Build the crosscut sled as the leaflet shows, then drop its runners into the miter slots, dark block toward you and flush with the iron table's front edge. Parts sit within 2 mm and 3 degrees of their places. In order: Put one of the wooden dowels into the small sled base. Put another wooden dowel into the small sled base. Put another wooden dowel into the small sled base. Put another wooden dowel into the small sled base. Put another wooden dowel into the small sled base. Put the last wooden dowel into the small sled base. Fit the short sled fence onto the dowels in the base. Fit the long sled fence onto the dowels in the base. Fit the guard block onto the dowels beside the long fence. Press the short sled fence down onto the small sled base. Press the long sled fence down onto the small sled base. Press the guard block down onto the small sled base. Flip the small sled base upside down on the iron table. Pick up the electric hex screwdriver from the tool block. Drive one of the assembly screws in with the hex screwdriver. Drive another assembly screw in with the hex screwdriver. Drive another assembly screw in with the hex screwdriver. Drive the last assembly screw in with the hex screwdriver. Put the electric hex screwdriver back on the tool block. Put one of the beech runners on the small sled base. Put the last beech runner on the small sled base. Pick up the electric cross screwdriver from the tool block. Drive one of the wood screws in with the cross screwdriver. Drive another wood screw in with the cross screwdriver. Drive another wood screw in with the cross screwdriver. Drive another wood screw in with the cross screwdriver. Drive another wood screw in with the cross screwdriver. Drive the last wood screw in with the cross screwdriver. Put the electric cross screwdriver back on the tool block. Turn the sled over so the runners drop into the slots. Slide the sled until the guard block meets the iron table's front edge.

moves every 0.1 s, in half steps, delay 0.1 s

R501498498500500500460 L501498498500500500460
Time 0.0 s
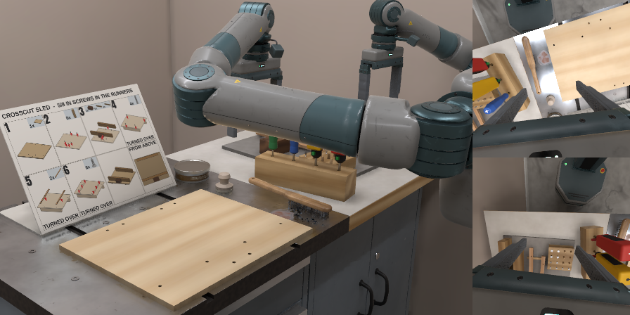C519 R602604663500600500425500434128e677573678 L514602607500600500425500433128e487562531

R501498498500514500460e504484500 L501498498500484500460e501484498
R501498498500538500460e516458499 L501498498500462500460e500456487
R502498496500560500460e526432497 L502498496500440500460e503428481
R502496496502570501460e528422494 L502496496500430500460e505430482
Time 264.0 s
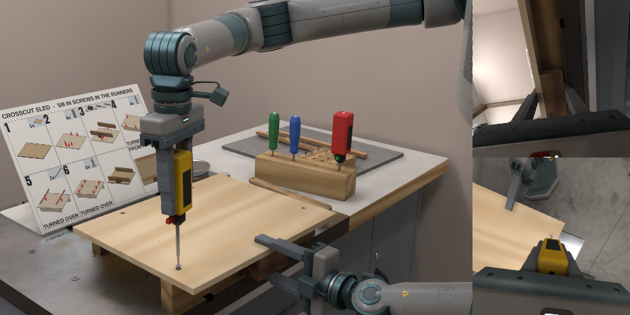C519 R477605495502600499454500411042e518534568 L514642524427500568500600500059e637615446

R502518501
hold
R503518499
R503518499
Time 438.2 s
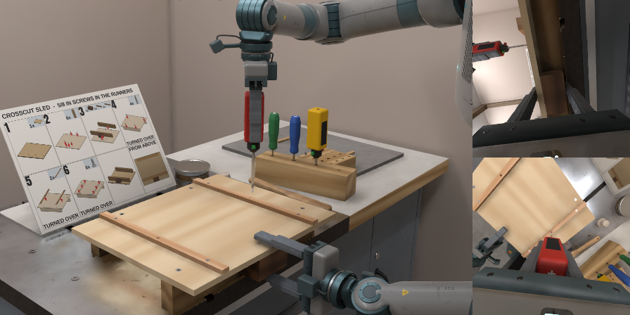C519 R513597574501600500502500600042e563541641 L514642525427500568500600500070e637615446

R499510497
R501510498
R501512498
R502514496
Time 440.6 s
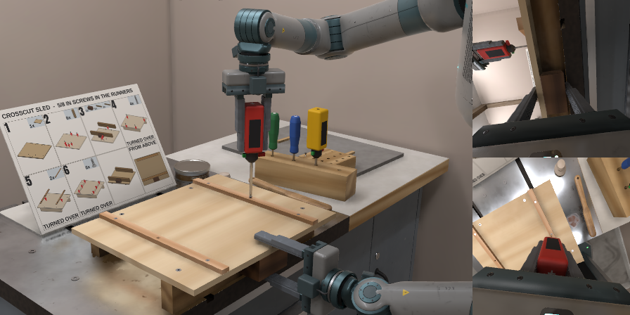C519 R512603573500600499597500524042e565550638 L514642525427500568500600500070e637615446

hold
hold
hold
hold
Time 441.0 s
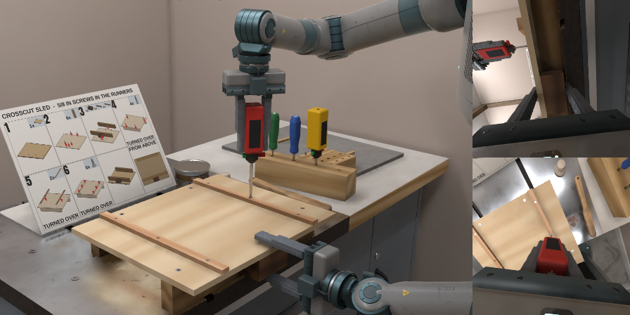C519 R512603573500600499597500524042e564550638 L514642525427500568500600500070e637615446

R503516499
hold
hold
hold
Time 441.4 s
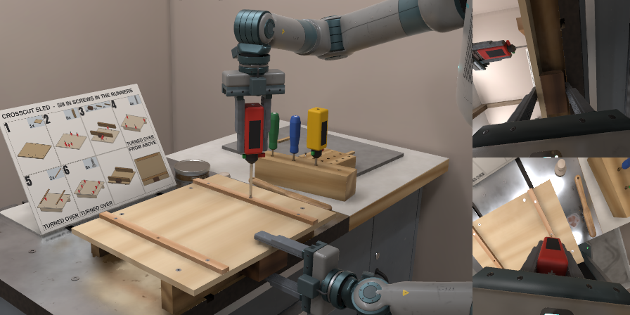C519 R512604573500600499597500524042e564550638 L514642525427500568500600500070e637615446

hold
hold
hold
hold
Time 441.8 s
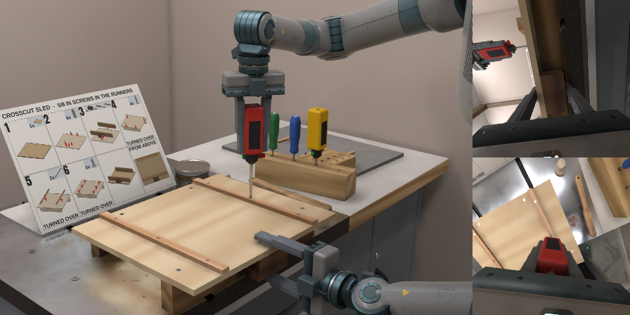C519 R512604573500600499597500524042e565550638 L514642525427500568500600500070e637615446

hold
hold
R504512497
R504514497
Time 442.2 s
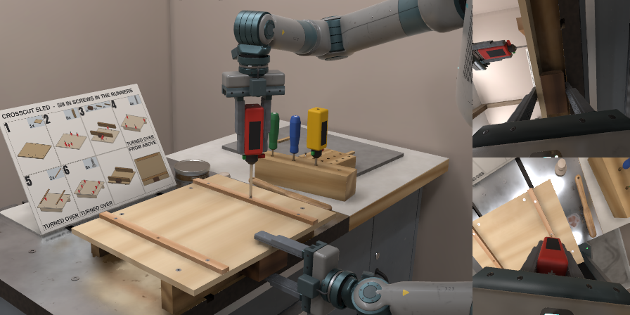C519 R512604573500600499597500525042e565550638 L514642525427500568500600500070e637615446

hold
hold
hold
hold
hold
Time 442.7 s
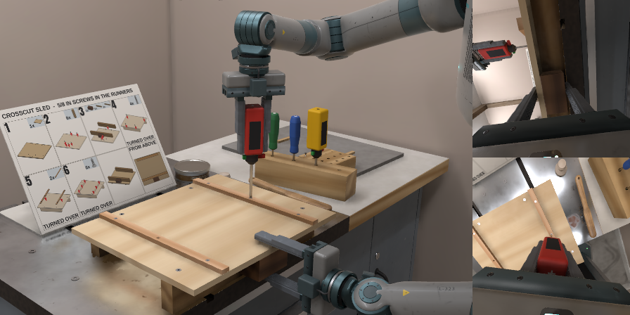C519 R512604573500600499597500525042e565550638 L514642525427500568500600500070e637615446

hold
hold
hold
R503508499
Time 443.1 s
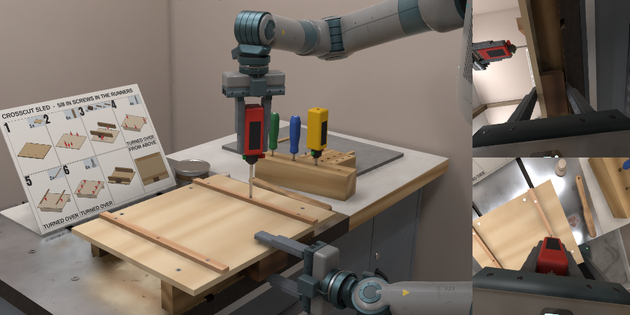C519 R512604573500600499597500525042e564550638 L514642525427500568500600500070e637615446

R503500499
R503494499
R504488497
R504482497
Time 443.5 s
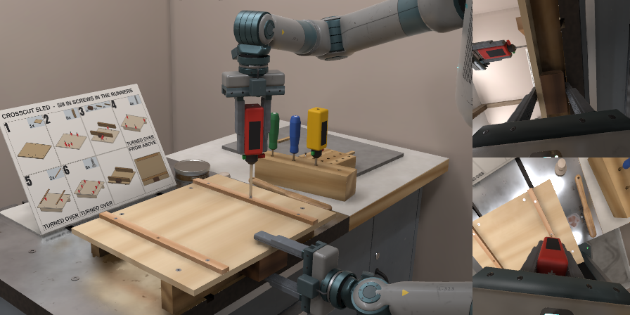C519 R512604573500600499597500525042e565550638 L514642525427500568500600500070e637615446

R504474497
R504468497e490476502
R502462501500498500500e493460510
R512446526500484500500e511442528
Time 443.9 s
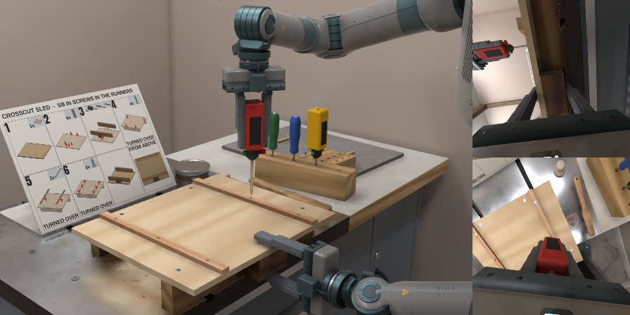C519 R512601573500600499597500524042e564549639 L514642525427500568500600500070e637615446

R528434556500468500500e539434547
R544428591500448500500
R556436616500436500500
R559440628501428498500
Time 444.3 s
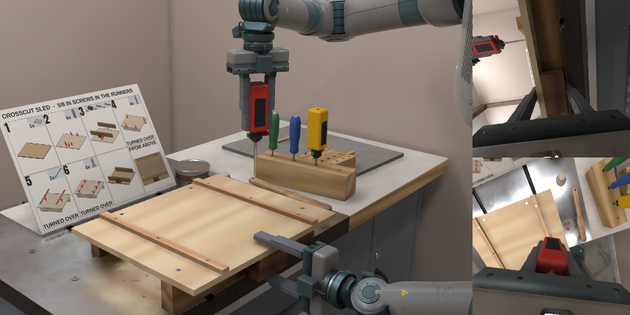C519 R515591581500600499592500539042e570538646 L514642525427500568500600500070e637615446

R560444631501426498500
R558442630501426498500
R558444630500426500500
R560444631500426500500
